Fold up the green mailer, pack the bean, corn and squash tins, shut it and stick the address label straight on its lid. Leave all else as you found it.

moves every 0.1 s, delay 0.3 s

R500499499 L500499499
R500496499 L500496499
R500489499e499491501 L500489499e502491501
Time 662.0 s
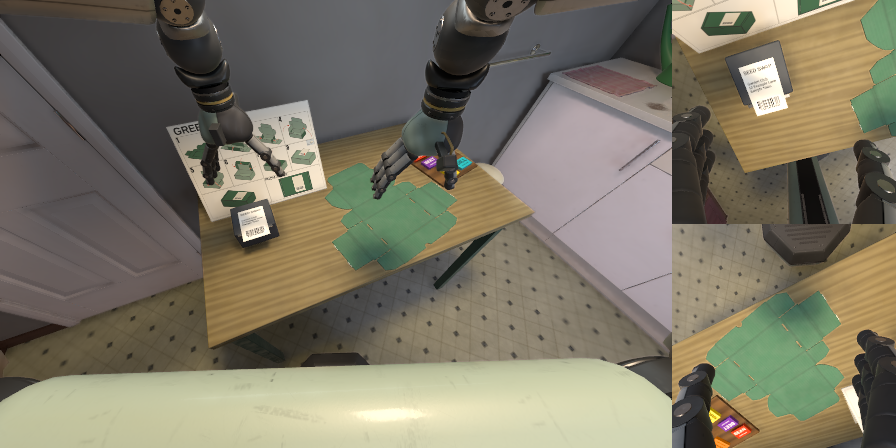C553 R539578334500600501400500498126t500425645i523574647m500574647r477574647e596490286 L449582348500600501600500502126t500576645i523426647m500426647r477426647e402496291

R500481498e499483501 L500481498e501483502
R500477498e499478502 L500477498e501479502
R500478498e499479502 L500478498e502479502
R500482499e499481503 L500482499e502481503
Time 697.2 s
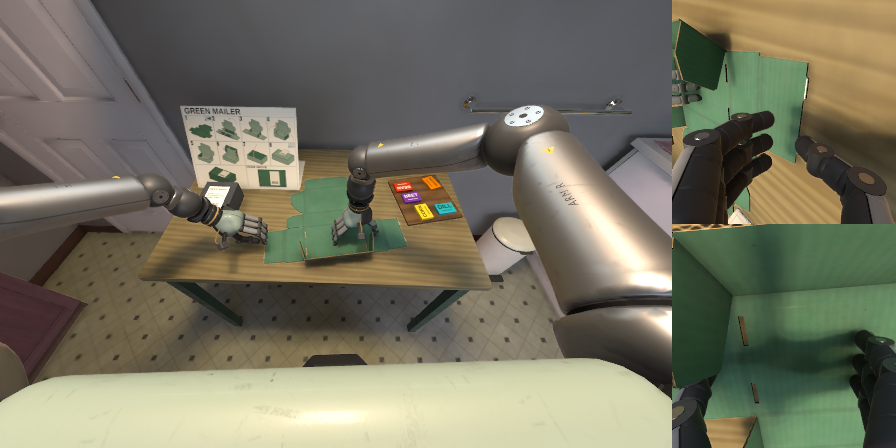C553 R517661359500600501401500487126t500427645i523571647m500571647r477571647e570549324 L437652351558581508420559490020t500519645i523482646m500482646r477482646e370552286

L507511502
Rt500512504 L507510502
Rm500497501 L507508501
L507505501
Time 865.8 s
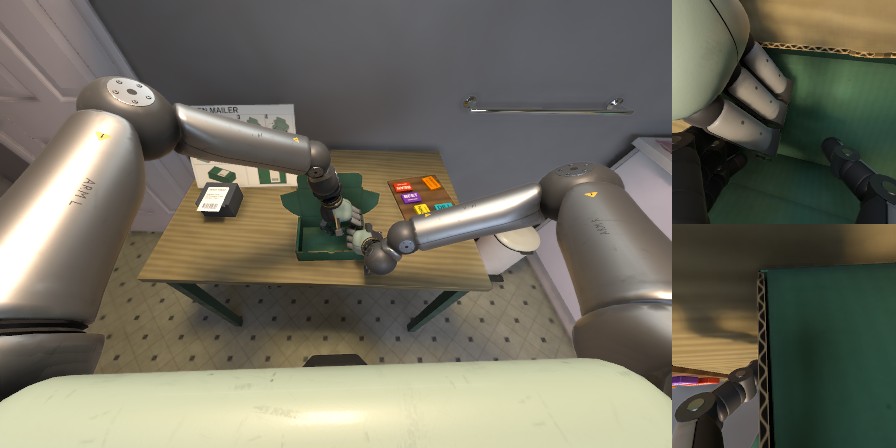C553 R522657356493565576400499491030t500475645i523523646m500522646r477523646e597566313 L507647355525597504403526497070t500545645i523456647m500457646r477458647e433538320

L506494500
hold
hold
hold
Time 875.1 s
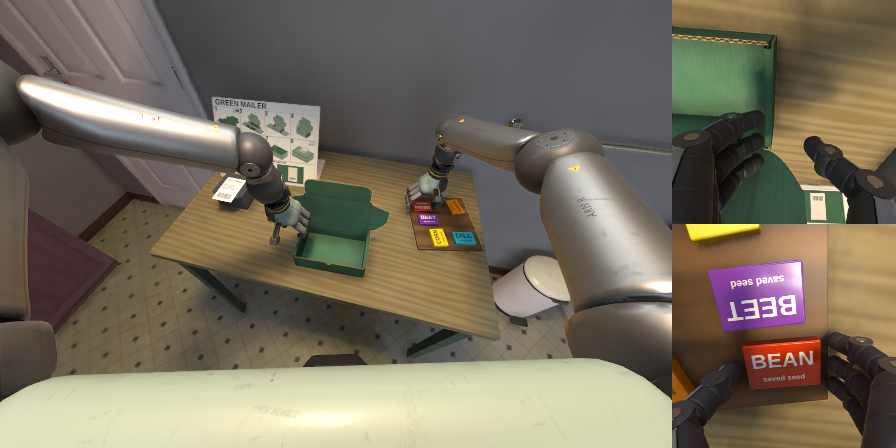C553 R582658389499600500400499506077t500451645i523546647m500546647r477546647e585556319 L467635349505596526402500521036t500528645i523474647m500474647r477474646e404527310

Rt500504500i500495500m500495500r500495500
R499499498t500509499i500493499m500493499r500493499
R500492498t500513499i500492499m500492499r500492499
R500483498t500515499i500492499m500492499r500492499
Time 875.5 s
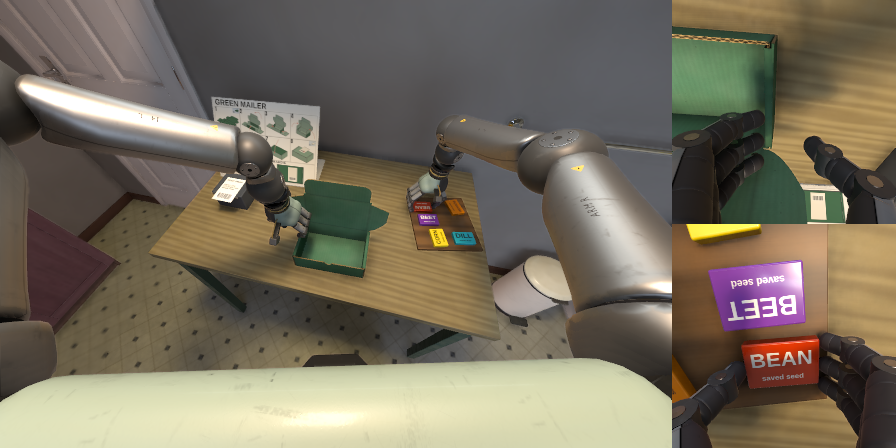C553 R582658389498600500400498506067t500455645i523540647m500540647r477539647e586556319 L467635349505596526402500521036t500528645i523474647m500474647r477474646e404527309

R500475498
R499473495m500492499
R495474487500501501500
R490478475499502500500
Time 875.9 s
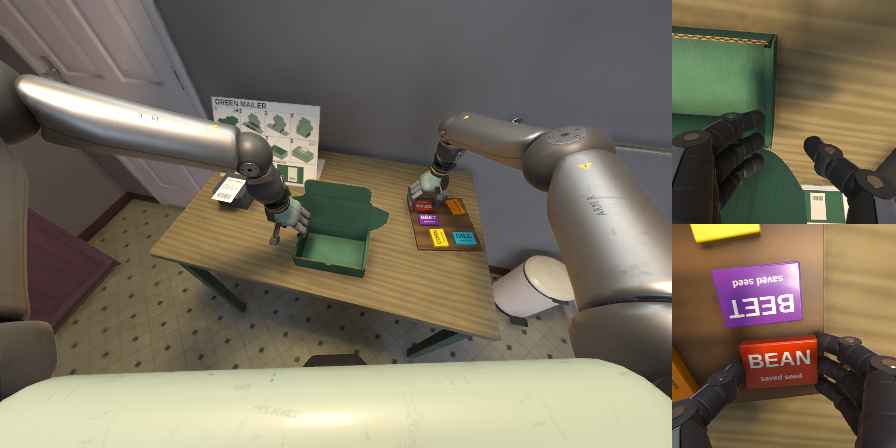C553 R582653389497600500400497506063t500456645i523537647m500537646r477536646e588552318 L467635349505597526402500521036t500528645i523474647m500474647r477474646e404526309

R485482460500502500500
R480485448500502500500
R476487442500503500500
R471489436500503500500
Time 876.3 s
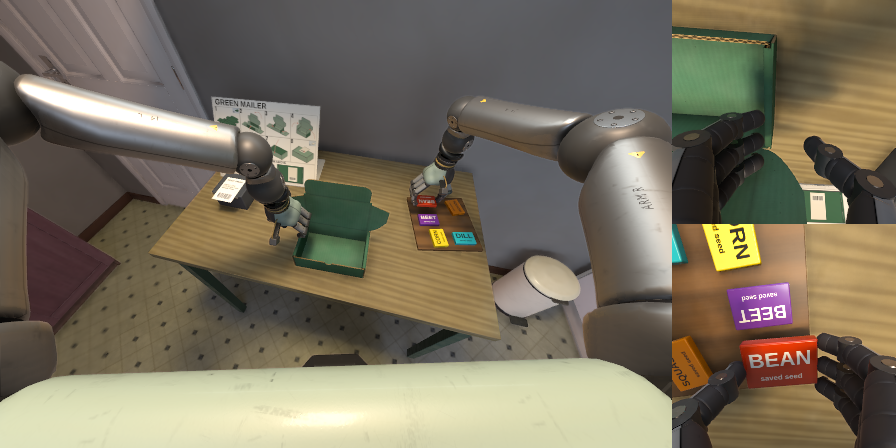C553 R580644384497600500400497507063t500456645i523537647m500537646r477536646e596546314 L467635349505596526402500521036t500528645i523474647m500474647r477474646e404526309

R466492430499503500500e522496482
R460494427499503500500e512493489
R457496430499503500500e501494498
R456498446498503501500e488492509
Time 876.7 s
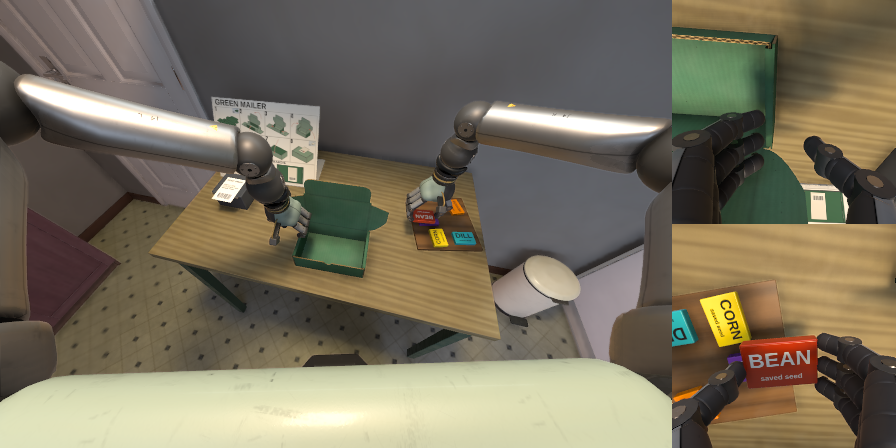C553 R569639360497600501401497511063t500456645i523537647m500537646r477536646e613543303 L467635349505596526402500521036t500528645i523474647m500474647r477474646e404526309

R453499465498503501500e474490520
R448500489499502500500e461492529
R444501505499502500500
R438501511
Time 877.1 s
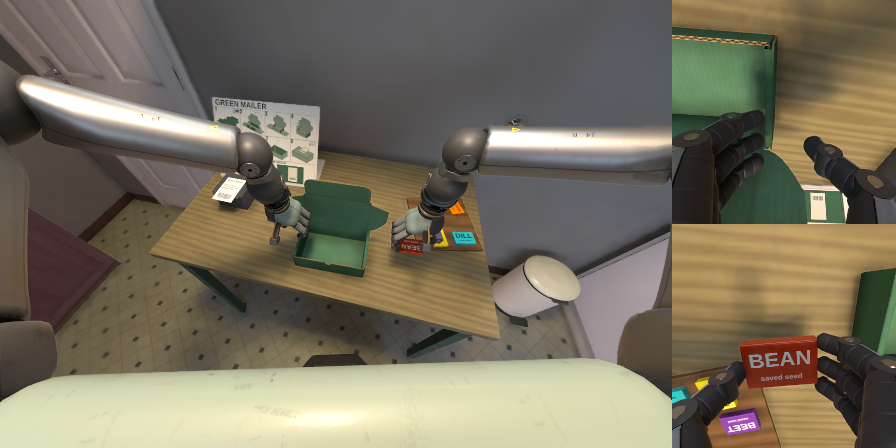C553 R548637331496600501402496517063t500456645i523537647m500537646r477536646e611538304 L467635350505596526402500521036t500528645i523474647m500474647r477474646e404527310

R437502512500501500500
R442505511500501500500e443505522
R453510509
R464519510
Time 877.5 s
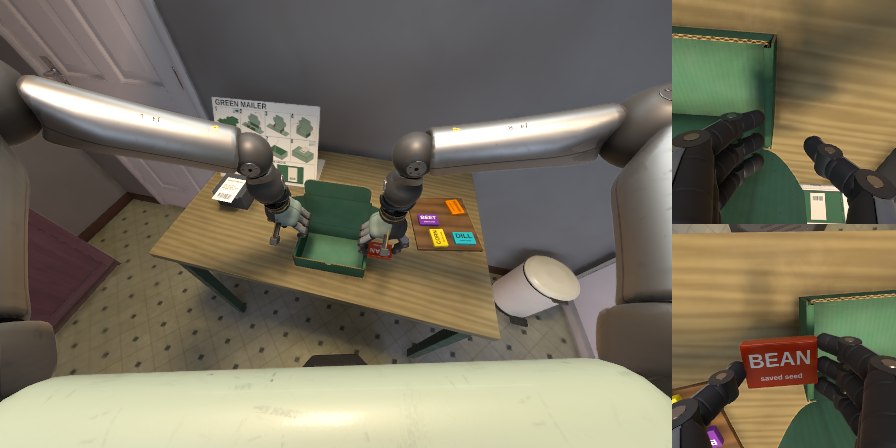C553 R524638333497600500402497520063t500456645i523537647m500537646r477536646e588539317 L467635349505597526402500521036t500528645i523474647m500474647r477474646e404527309

R475526509
R489527505
R498526501
R501524499
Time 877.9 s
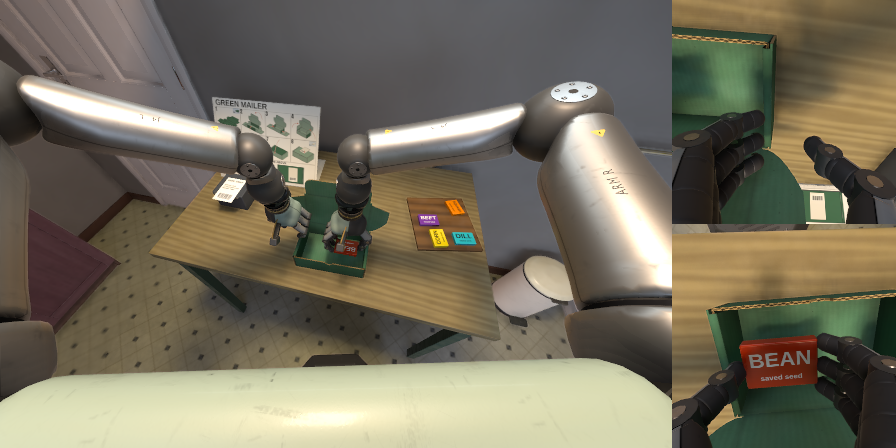C553 R506643338497600500402497520063t500456645i523537647m500537646r477536646e574543322 L467636349505596526402500521036t500528645i523474647m500474647r477474646e405527310

R501522498
R501518499
R500512499
R500505499
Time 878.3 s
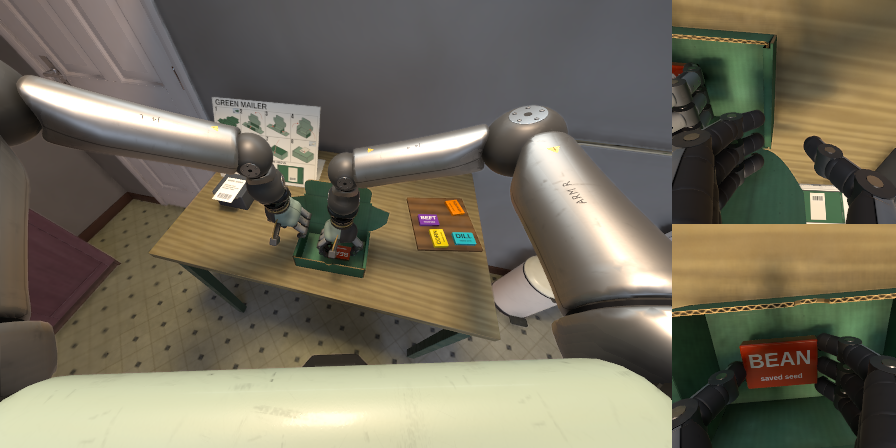C553 R503656339497600500402497520063t500456645i523537647m500537646r477536646e568552323 L467636349505596526402500521036t500528645i523474647m500474647r477474646e404527309

hold
R500502499500501501500
hold
hold
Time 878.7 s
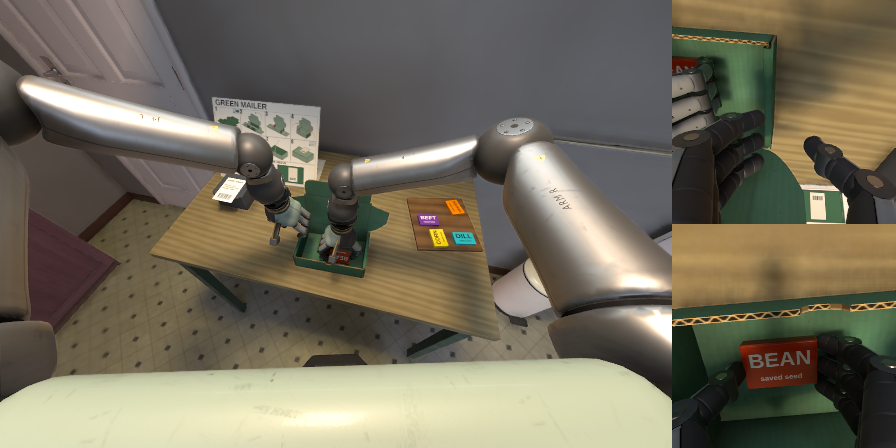C553 R503660340498600501402497520063t500456645i523537647m500537646r477536646e568554323 L467636349505596526402500521036t500528645i523474647m500474647r477474646e404527310

Rt500509500i500495500m500495500r500495500
R500501499t500502500i500499500m500499500r500499500
R500500499t500499500i500501500m500501500r500501500
R501498499
R501490498t500499500i500501500m500501500r500501500
R501480498t500499500i500501500m500501500r500501500
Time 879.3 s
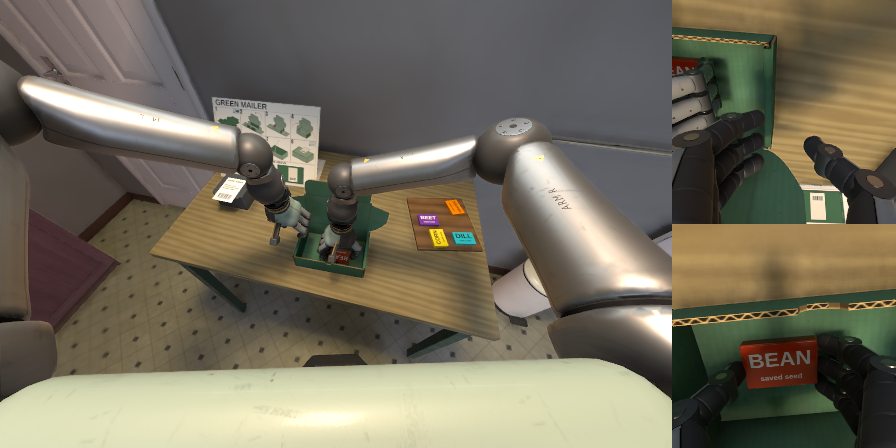C553 R503660340498600501402498521064t500456645i523538647m500538647r477537647e567554323 L467636349505596526402500521036t500528645i523474647m500474647r477474646e404527310

R501470499t500496500i500504500m500504500r500504500
R504464498t500493500i500509500m500509500r500509500
R516462492t500494500i500508500m500508500r500509500
R532465487500499500500t500497500e533471491
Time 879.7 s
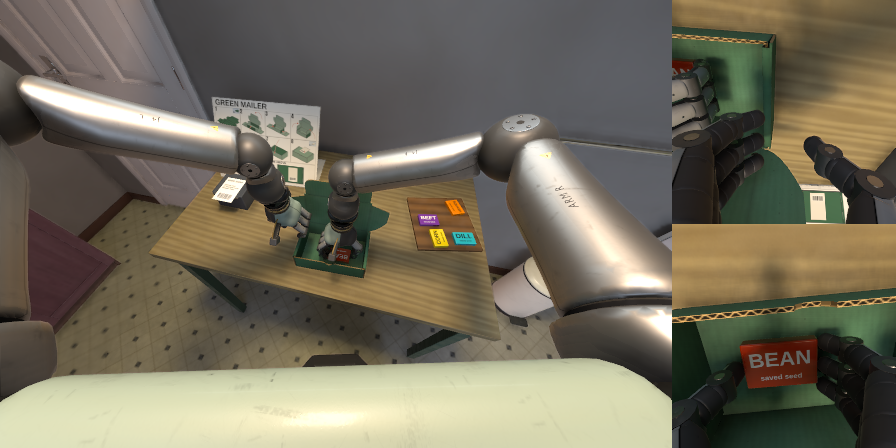C553 R503657339497600501402497521067t500454645i523539647m500539647r477538646e569552323 L467636349505597526402500521036t500528645i523474647m500474647r477474646e404527309

R549475485t500501500e545469485
R561488485500498500500e552483480
R569496485e562494473
R570498487500497500500e562498467
